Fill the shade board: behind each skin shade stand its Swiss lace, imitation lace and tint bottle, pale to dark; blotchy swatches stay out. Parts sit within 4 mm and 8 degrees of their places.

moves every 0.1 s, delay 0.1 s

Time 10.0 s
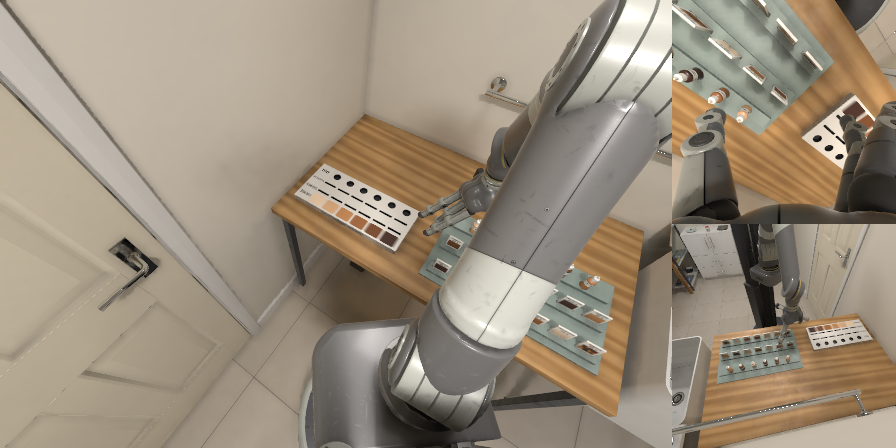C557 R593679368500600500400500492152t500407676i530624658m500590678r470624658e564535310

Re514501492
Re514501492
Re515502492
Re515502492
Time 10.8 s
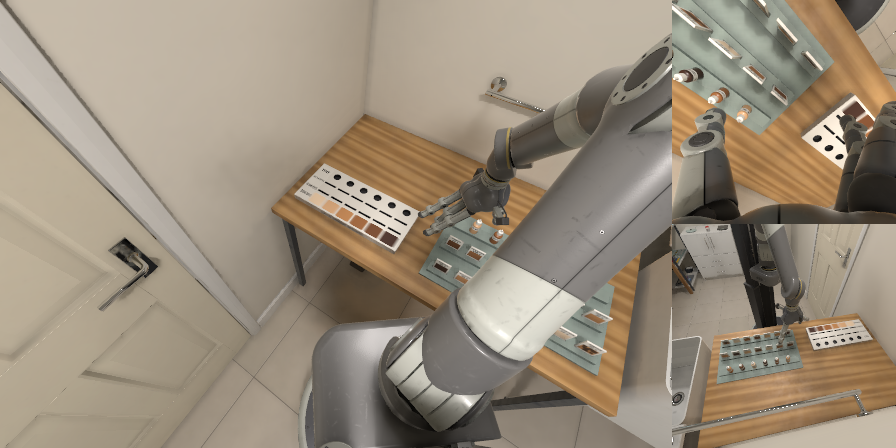C557 R593679368500600500400500492152t500407676i530624658m500590678r470624658e577537303

Re517505491
Re517506491
Re517507491
Re518507491
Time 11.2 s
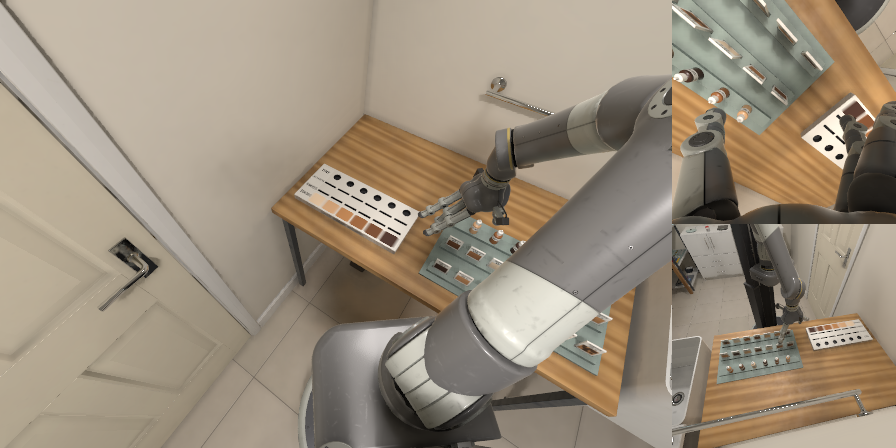C557 R592679368500600500400500492152t500407676i530624658m500590678r470624658e584540299

Re518508491
Re519509491
Re519510490
Re519511490
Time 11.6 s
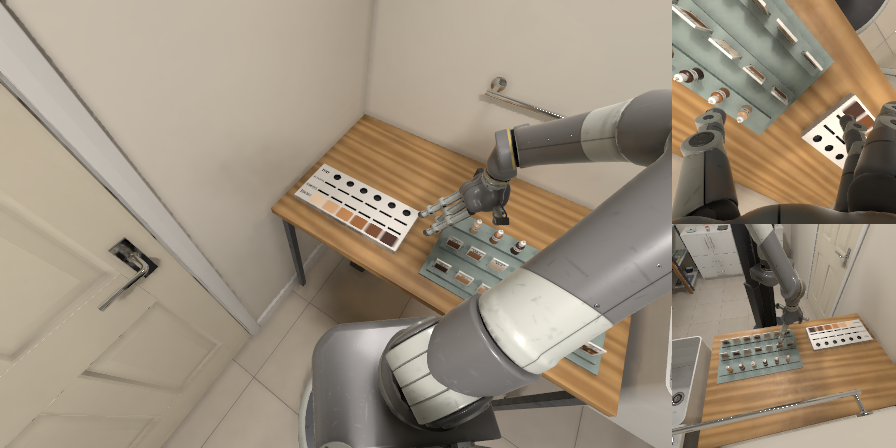C557 R593679368500600500400500492152t500407676i530624658m500590678r470624658e592544295

R501500499t500506500m500494500e517510489
R504499495502502500500t500512500m500488500e510504488
R508499490504505500500m500489500
R515498482506508500500t500510499m500490499
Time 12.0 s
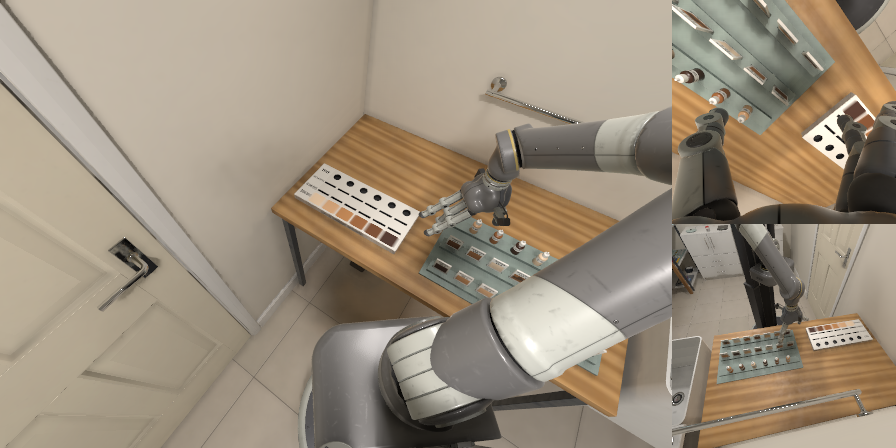C557 R594679367500600502400500494142t500415677i530624658m500581679r470624658e596545289

R521497473508512500500t500508499m500490499e499489463
R527496465511516499500t500507500m500489500e494486452
R531495460514518499500t500507500m500488500e485482451
R533495457515519498500t500507500m500487500e477480456
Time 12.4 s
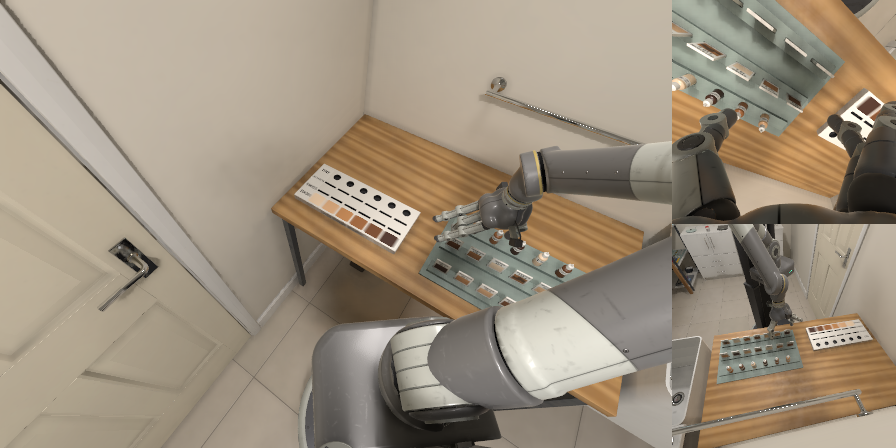C557 R604677355503599516401500515121t500425676i530624658m500569678r470624658e593539270

R534496457514520496500t500507500m500488500e473481465
R536496460513519495500t500508500m500488500e472484477
R535496464512518495500t500508499m500488500
R526497468510515495500t500509500m500488500
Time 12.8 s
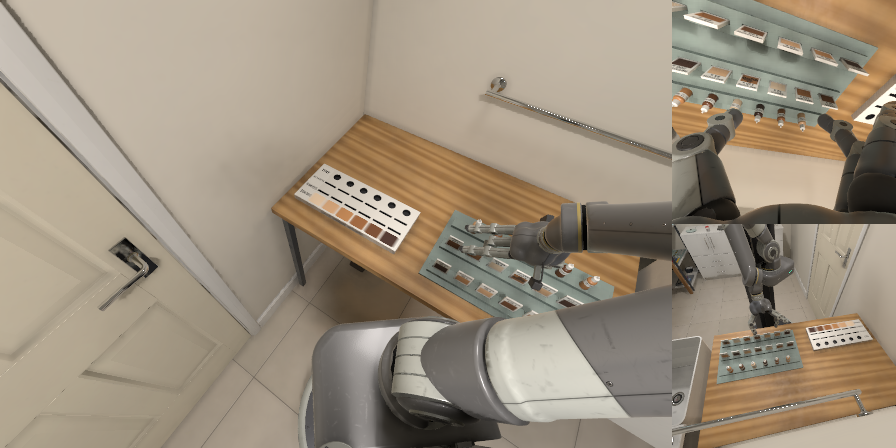C557 R620675337516593534410500544099t500432676i530624658m500554678r470624658e581532259

R516497473507511495500t500509500m500488500
R509497482504508496500t500510500m500488500
R505498490502505498500t500510500m500488500
R503499496501502499500t500510500m500488500
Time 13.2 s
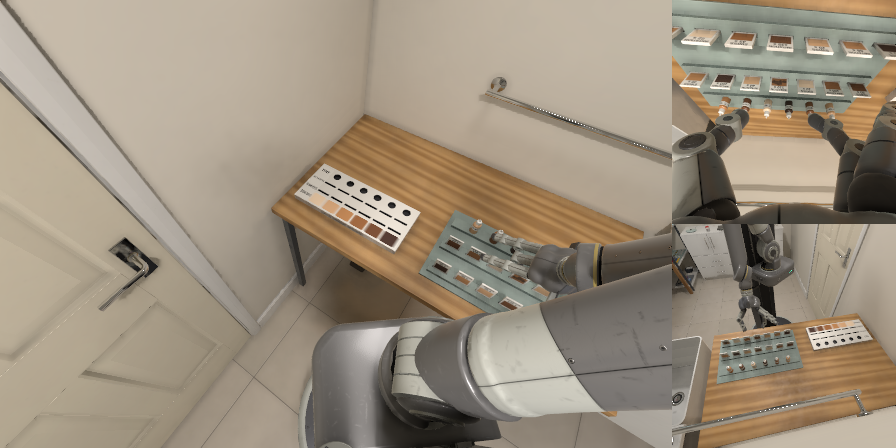C557 R627674327527588539418500558075t500442676i530624658m500540678r470623658e574528264

Rt500510500m500488500
Rt500511500m500488500
Rt500512500m500488500
Rt500512500m500488500
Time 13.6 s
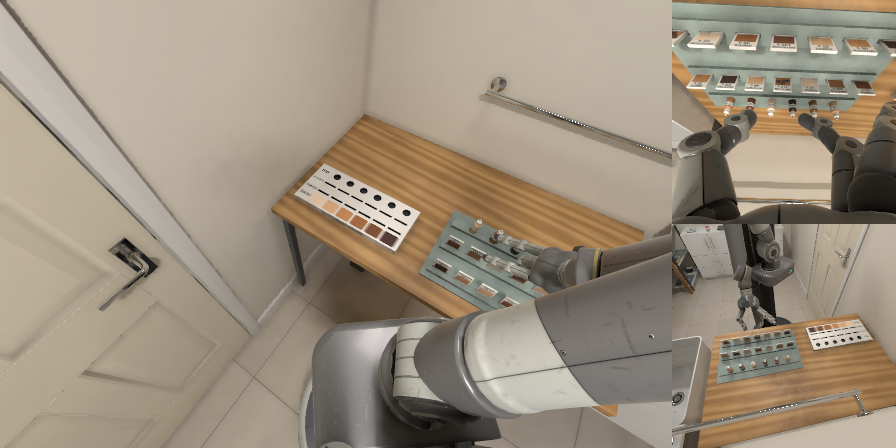C557 R627674326528587540419500558050t500454676i530624658m500526678r470624658e573527264

Rt500512500m500495500
Rt500512500m500495500
Rt500513500
Rt500513500
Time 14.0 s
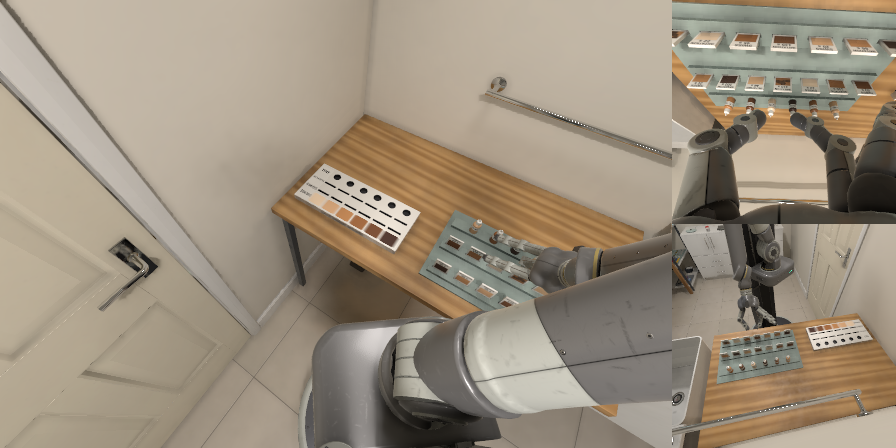C557 R627674326528587540419500558028t500467676i530624658m500518678r470623658e573527264

Rt500513500
Rt500503499i500501499m500494498r500501499
Rt500502500m500499500
R500500500500501500500t500503499m500497499
